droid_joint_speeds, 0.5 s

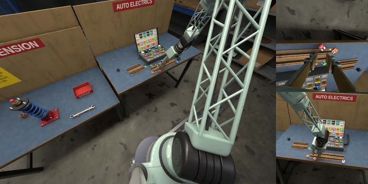R joints 19 47 104 51 35 -85, 841 -123 916, 23 39 -89, -41 87 27, 38. Torso joints 166. Base. Camera 51 203 1585, 57 -5 -82, -9 -100 0

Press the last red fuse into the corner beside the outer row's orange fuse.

[-0.14, -0.06, 0.12, -0.62, -0.35, -0.62, 0.78, 0.000, 0.000, 0.000, 0.000]
